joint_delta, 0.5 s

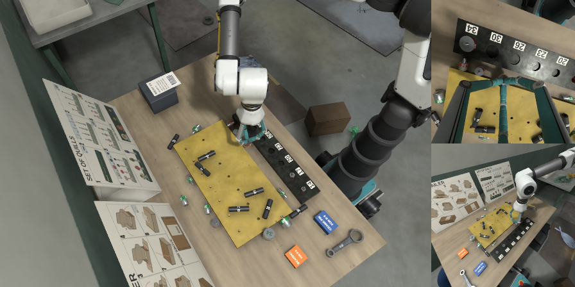R joints 92 62 -116 112 -99 68 157, 404 -256 56, 0 0 -100, 26 97 -1, 3, tips 0 -7 199, 7 4 199, -8 5 199. Torso joints 429. Base. Camera 765 130 946, -25 -43 -87, -82 57 -4

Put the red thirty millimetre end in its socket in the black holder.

R527620483589476524470497t500507498i492495497m509494497 T501 B500500500
